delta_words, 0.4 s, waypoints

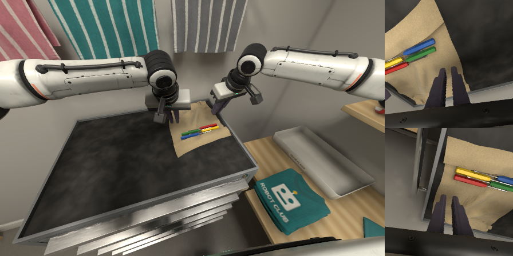R 104 347 453, -19 91 36, -89 -1 -45, 13. L -72 344 391, -1 91 41, -100 1 -5, 12. Base. Head -8 45. Camera 1373, 0 71 71, 100 0 0

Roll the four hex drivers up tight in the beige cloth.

R right 21 down 9 near 60 tipnear 13 cw 3 tipright 6 close 1 L right 25 down 9 near 71 tipnear 14 ccw 3 tipright 1 close 3 B500500500 E500499
